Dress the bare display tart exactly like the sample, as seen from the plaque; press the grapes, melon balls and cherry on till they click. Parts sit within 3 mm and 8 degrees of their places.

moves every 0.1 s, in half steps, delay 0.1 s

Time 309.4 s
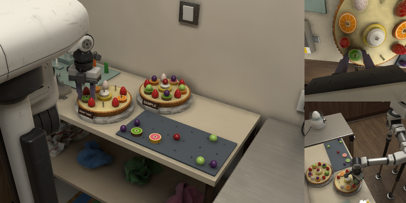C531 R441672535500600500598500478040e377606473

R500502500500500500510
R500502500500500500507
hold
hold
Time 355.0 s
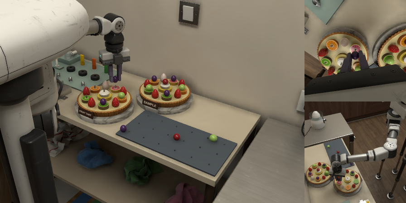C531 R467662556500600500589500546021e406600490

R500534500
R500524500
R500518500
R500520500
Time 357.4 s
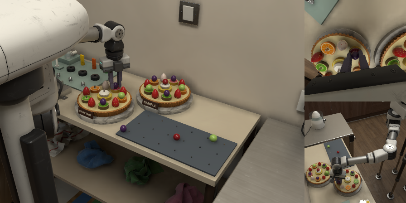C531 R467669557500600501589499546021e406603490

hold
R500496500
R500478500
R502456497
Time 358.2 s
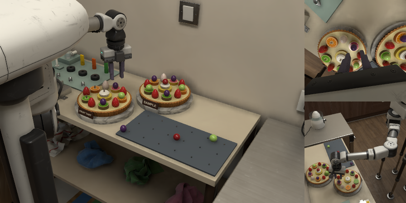C531 R470657554500600500589500546029e407598490

R589484431
R595490427
R595496427
R596498428
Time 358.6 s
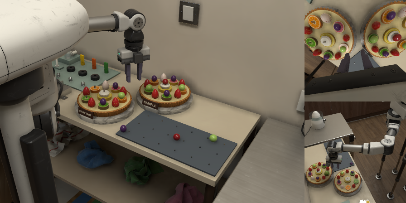C531 R489654541500600500589500546033e412594491

R595500427
R595502427
R595504427
R593504428
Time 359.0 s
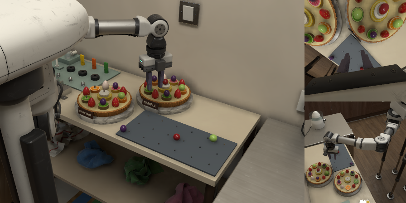C531 R509654526500600500589500546033e423593493

R593506428
R595508430
R595512430
R593516428
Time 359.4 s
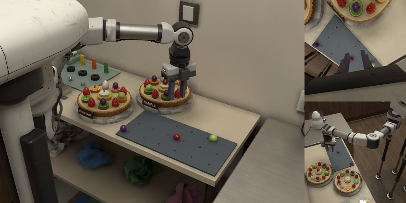C531 R528655512500600499589500546033e438593494

R592520427
R591526429
R587536434
R578546440
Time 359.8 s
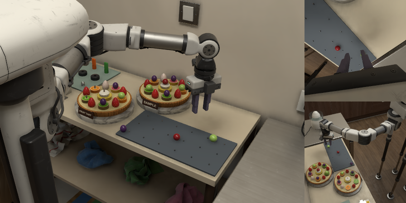C531 R547660497500600499589501546033e456595493

R554550457
R530548477
R510534492501500498500
R503520499
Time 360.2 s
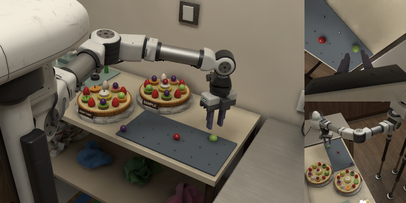C531 R558670490500600499589501546033e468601490

hold
hold
R500500500
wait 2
R499514497
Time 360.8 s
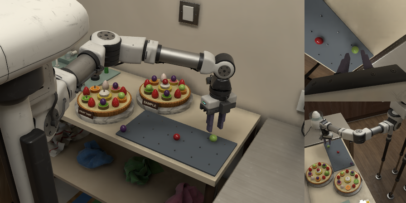C531 R558671490500600500589500546033e468602490

R499530497
R501546498
R500548500
R500536500
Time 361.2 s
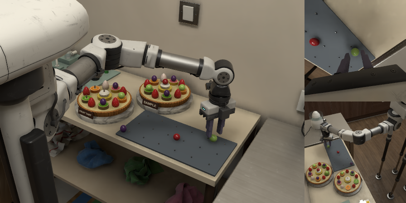C531 R558676490500600500589500546033e468604490

R500520500
hold
hold
hold
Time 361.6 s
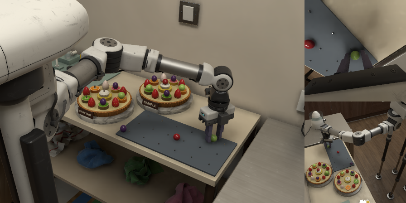C531 R558682490500600500589500546033e469607490

R500500500500500500479
hold
hold
hold
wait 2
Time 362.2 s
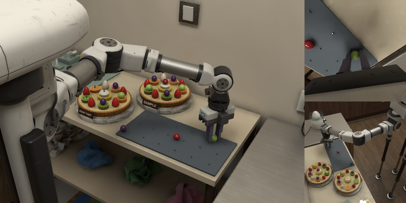C531 R558682490500600500589500546025e469607490

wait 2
R500482500
R496462502
R479434510
R459420518
R433422529
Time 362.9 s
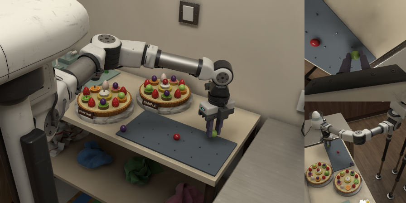C531 R557677490500600500589500546025e467603490

R417436535
R405452539
R401462541
R397472543
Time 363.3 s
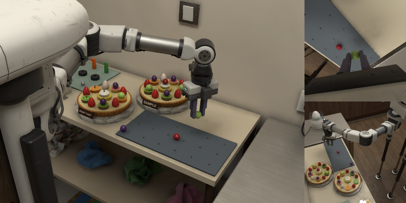C531 R543662496501600500589499546025e450595494

R397478543
R395484542
R395486542
R396488545
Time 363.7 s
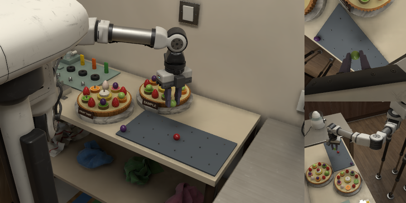C531 R522656504501600500589499546025e429592494

R396490545
R394494544
R394496544
R396496545
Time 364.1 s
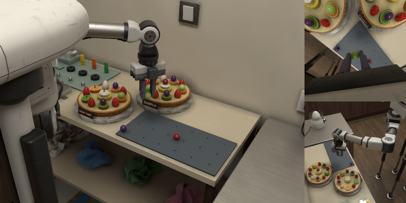C531 R497654513500600500589500546025e410590490

R397498543
R394498544
R394500544
R394502544
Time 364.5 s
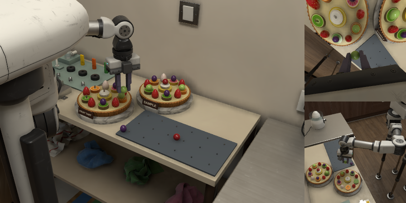C531 R478654521500600500589500546025e394591483

R397504543
R397506543
R404508540
R424512532
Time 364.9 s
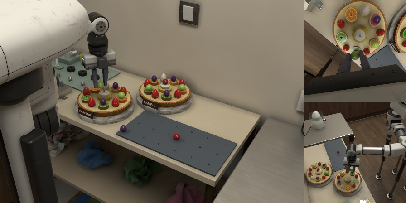C531 R454654531500600500589500546025e382592476

R448516522
R473516511
R491514503
R500508500
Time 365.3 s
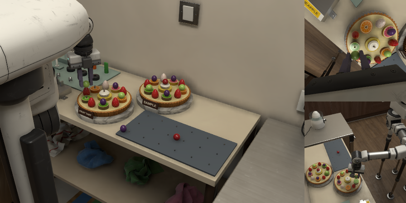C531 R442656535500600500589500546025e377594472

R503504499
hold
hold
hold
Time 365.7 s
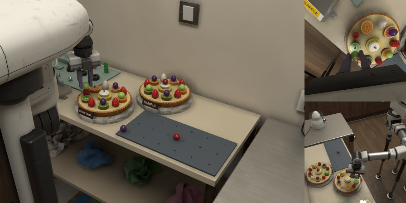C531 R442658535500600500589500546025e377595472

R500520500
R499540502
R500548500
R500542500
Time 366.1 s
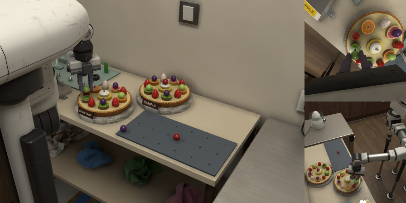C531 R442663536500600500589500546025e377597473

R500534500
R500524500
R500520500
R501518498
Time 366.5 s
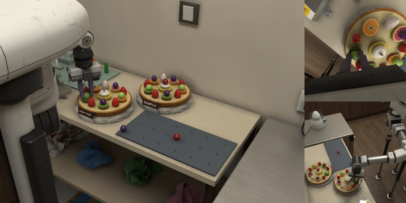C531 R441669536500600500589500546025e377600473

R501524498
R501528498
R501528498
hold
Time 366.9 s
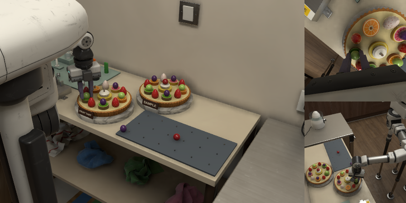C531 R441669536500600501589500546025e377600473

hold
R501512498
R501500498
R501496498
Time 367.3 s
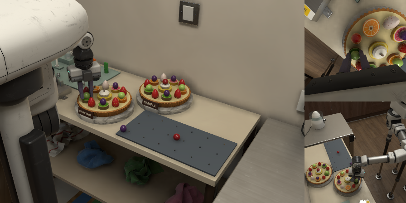C531 R441669536500600501589500546025e377600473

hold
hold
R500500500500500500500
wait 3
R500500500500500500510
R500500500500500500508
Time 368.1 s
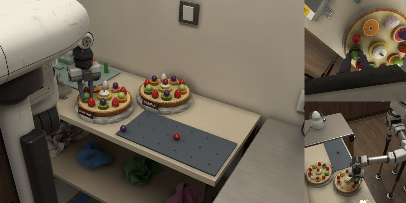C531 R441669536500600500589500546025e377600473

hold
hold
R500492500
R501474498
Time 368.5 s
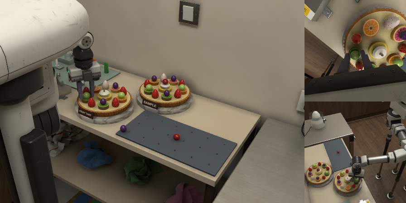C531 R441669536500600500589500546033e377600473

R507454493
R523440477500502500500
R544440458
R565458438500504500497
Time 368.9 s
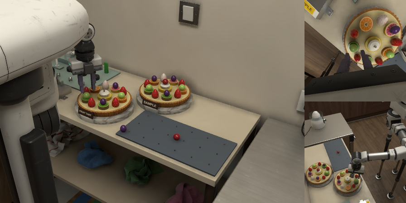C531 R444659533500600500589500546033e377596473

R578480425500506500500
R582496421498506499500
R582504421498504499500
R582514421498504499500
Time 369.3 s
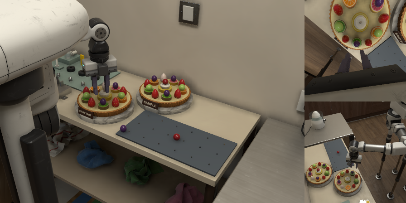C531 R460656518500600500590500543030e380591474

R580526424500506500500
R572544431
R558554445498504499500
R534556465498504499500
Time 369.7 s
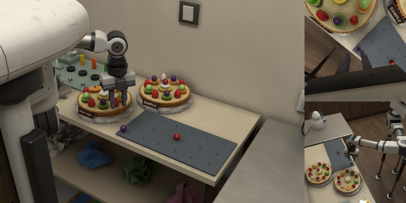C531 R475661505500600501592500540030e389592480

R515546486
R503530495500502500500
R501516498
R500506500
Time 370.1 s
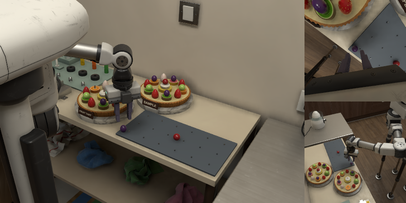C531 R479671500500600500592500538030e392596483

hold
hold
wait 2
R497516501
R497532501
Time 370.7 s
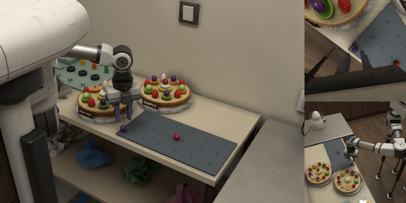C531 R479671500500600500592500538030e392597483

R497544501
R500546500
R501536498
R500520500
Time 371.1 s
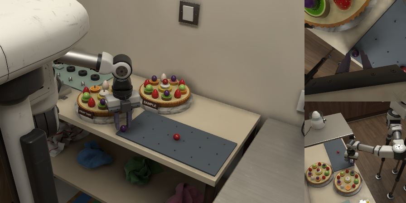C531 R479680500500600500592500538030e392601484

R500508500
hold
hold
R500500500500500500480
hold
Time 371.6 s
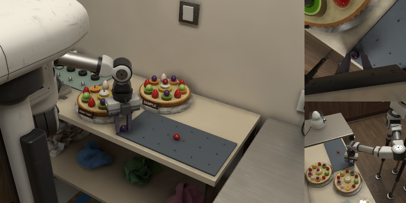C531 R479682500500600500592500538030e393602484

hold
hold
hold
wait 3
R500482500
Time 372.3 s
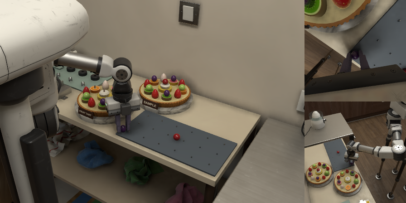C531 R479682500500600500592500538022e393602484

R501460503
R493430514
R482412529
R470410550
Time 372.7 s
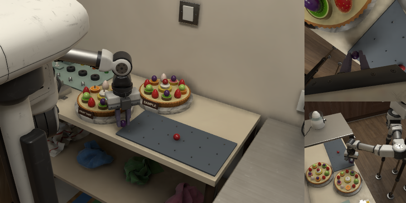C531 R479674501500600500592500538022e392598483

R461424570
R452444586
R448460593
R444474598
